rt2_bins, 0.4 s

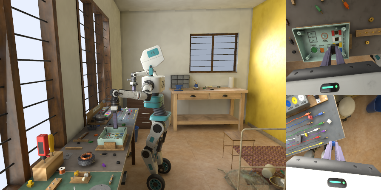R 379 -260 202, 0 0 -100, -20 -98 0, 13. L 148 770 115, 1 0 -100, 32 -95 0, 17. Base. Camera -498 2054 576, 31 -94 -15, -95 -31 -2

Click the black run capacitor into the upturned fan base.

0 128 128 128 128 128 128 255 104 136 122 128 127 119 255 128 128 128
